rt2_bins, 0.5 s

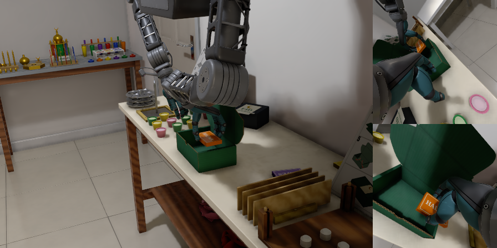R 61 -29 910, 0 -4 -100, 100 1 0, 53, tips 16 9 124, 21 77 125, 4 77 125, -13 77 122. L 42 216 927, 22 9 -97, 3 99 10, 66, tips 15 -7 125, 21 -87 125, 4 -87 126, -13 -88 122. Base. Camera -488 -1181 1427, 35 87 -35, 92 -40 -5

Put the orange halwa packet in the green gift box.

0 135 170 91 129 128 120 153 128 128 128 128 128 128 128 128 128 128 128 128 128 128 128 128 128 128 81 128 128 128 128 128 128 128 128 128 128 128 128 128 128 128
